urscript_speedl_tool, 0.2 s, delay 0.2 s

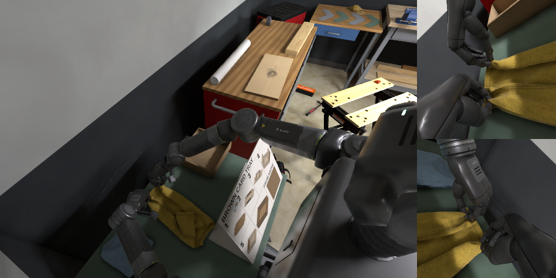R -243 840 442, 2 100 -5, -100 1 -6, 0, tips 15 45 122, 21 58 125, 4 55 124, -13 53 122, -27 55 109. L -307 874 360, -7 99 9, -3 9 -100, 0, tips 16 -46 120, 21 -60 124, 4 -58 123, -12 -58 122, -27 -60 110. Base. Camera 1689, -2 76 65, 100 2 0

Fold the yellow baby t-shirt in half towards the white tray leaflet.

speedl(in_tool([0.000, 0.000, 0.000, 0.00, 0.00, 0.00]), a=5) # right
rq_move(255) # right
set_thumb([0.000, 0.000, 0.000]) # right
set_index([0.000, 0.000, 0.000]) # right
set_middle([0.000, 0.000, 0.000]) # right
set_ring([0.000, 0.000, 0.000]) # right
set_little([0.000, 0.000, 0.000]) # right
speedl(in_tool([0.000, -0.004, -0.001, 0.00, 0.00, 0.00]), a=5) # left
rq_move(255) # left
set_thumb([-0.001, -0.007, -0.003]) # left
set_index([-0.001, 0.005, 0.000]) # left
set_middle([0.002, 0.005, 0.001]) # left
set_ring([0.000, 0.005, 0.000]) # left
set_little([0.000, 0.005, 0.000]) # left
set_base([0.000, 0.000, 0.00])
